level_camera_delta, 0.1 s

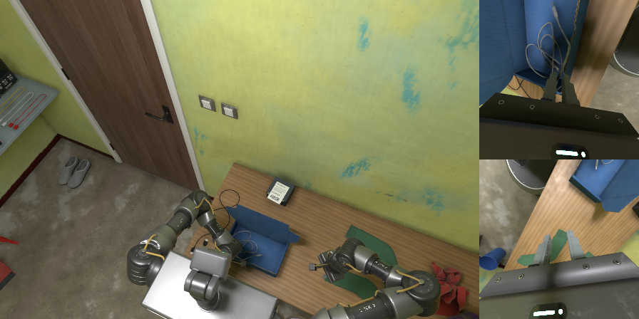R 271 1470 359, -15 99 6, -35 -11 93, 30. L -113 1685 500, 18 90 40, -47 44 -77, 11. Base. Camera 1793, -4 85 52, 100 5 0

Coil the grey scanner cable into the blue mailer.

R500500499 L501500499500500500489 B500500500
